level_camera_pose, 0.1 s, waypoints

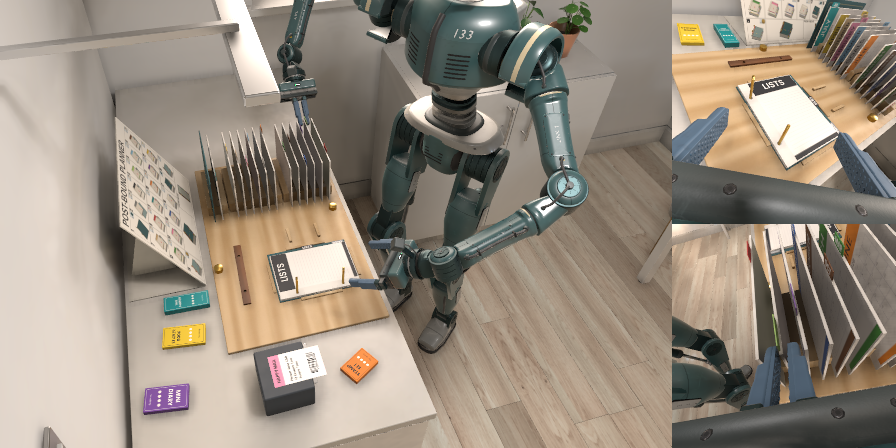R -80 1051 1446, 22 62 -75, -96 0 -28, 10. L 86 1050 889, -79 46 39, 41 -7 91, 110. Base. Camera 1199, 1 72 70, 100 -2 0
R480763611522562425404500472010 L521763472421546539541493591110 B500500500

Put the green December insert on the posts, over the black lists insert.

R481765609521563425404499472010 B500501500
